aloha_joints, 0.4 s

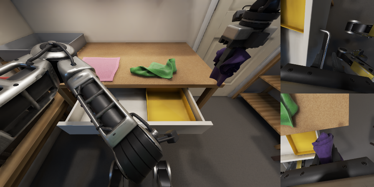R joints 115 59 -96 95 -76 105 33, 437 -315 241, 0 -1 -100, 8 -100 1, 23. L joints 90 2 -104 138 66 -96 48, 226 3 53, 34 0 -94, -94 -1 -34, 29. Torso joints 222. Base. Head 0 47. Camera 119 0 424, 68 0 -73, 0 -100 0
[1.566, 0.031, -1.813, 2.401, 1.151, -1.669, 0.833, 0.26, 2.001, 1.030, -1.668, 1.665, -1.328, 1.829, 0.571, 0.21, 0.222, 0.000, 0.000, 0.000, 0.000, 0.820]

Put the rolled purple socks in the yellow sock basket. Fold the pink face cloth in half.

[1.645, 0.254, -1.542, 2.444, 1.479, -1.671, 0.622, 0.37, 1.948, 0.896, -1.647, 1.865, -1.285, 1.712, 0.933, 0.18, 0.221, 0.000, 0.000, 0.000, 0.001, 0.820]
